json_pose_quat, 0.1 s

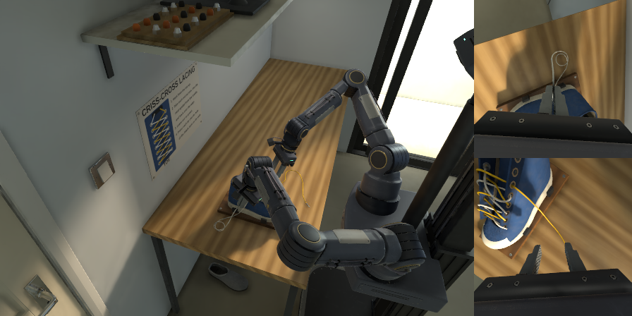R 475 -172 133, 27 18 -95, 57 -82 1, 42. L 559 79 172, 27 -8 -96, 85 -45 28, 3. Base. Camera 363 818 1047, 21 -73 -65, -96 -28 0
{"right": {"position": [0.475, -0.172, 0.133], "rotation": [0.043, -0.941, -0.297, -0.159], "gripper": 0.042}, "left": {"position": [0.559, 0.079, 0.172], "rotation": [0.105, 0.847, 0.512, 0.098], "gripper": 0.003}, "base": [0.000, 0.000, 0.000]}

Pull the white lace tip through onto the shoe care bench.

{"right": {"position": [0.485, -0.168, 0.137], "rotation": [0.059, -0.910, -0.352, -0.211]}, "left": {"position": [0.545, 0.068, 0.187], "rotation": [0.120, 0.801, 0.577, 0.109]}}
